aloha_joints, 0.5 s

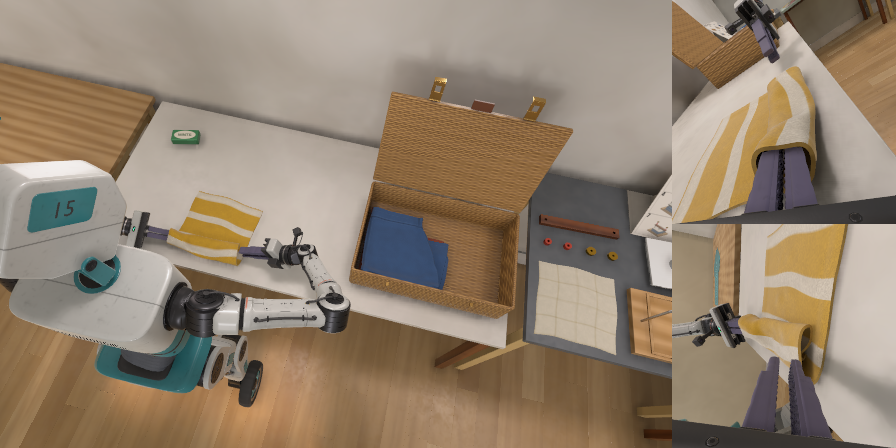R joints 52 74 -94 101 -23 47 -23, 346 -179 72, 3 90 -43, -8 -42 -90, 12. L joints 76 49 -139 98 39 38 167, 362 80 31, 12 -94 -32, -91 3 -42, 4. Torso joints 386. Base. Camera -125 -568 1412, 43 7 -90, 21 -98 3
[1.332, 0.861, -2.425, 1.710, 0.675, 0.664, 2.917, 0.03, 0.916, 1.288, -1.637, 1.769, -0.405, 0.813, -0.404, 0.10, 0.386, 0.000, 0.000, 0.000]

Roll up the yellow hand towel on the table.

[1.337, 0.861, -2.428, 1.713, 0.674, 0.663, 2.923, 0.00, 0.799, 1.289, -1.496, 1.772, -0.457, 0.824, -1.283, 0.10, 0.386, 0.000, 0.000, 0.000]
